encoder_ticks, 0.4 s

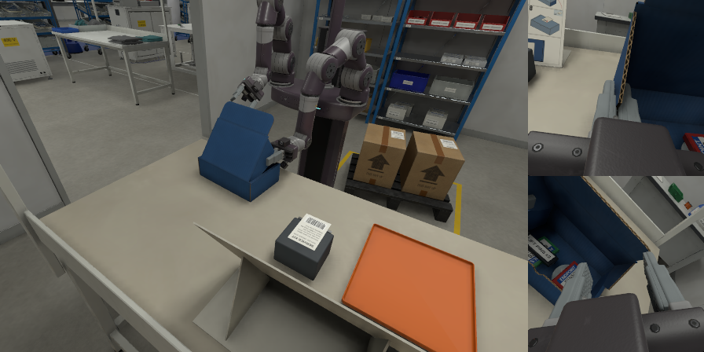R joints -12 21 16 142 -3 -71 -50, 481 -85 244, 92 25 -31, 40 -56 73, 62. L joints -12 38 64 75 11 -87 -2, 575 121 122, 100 -2 0, -2 -100 -2, 6. Torso joints 728. Base. Camera 1219 581 592, -67 -49 -56, -61 79 4
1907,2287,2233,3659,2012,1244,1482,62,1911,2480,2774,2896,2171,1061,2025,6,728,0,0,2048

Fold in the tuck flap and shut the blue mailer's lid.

1868,2214,2149,3642,1961,1453,1359,62,1910,2481,2775,2896,2174,1061,2025,0,728,0,0,2048
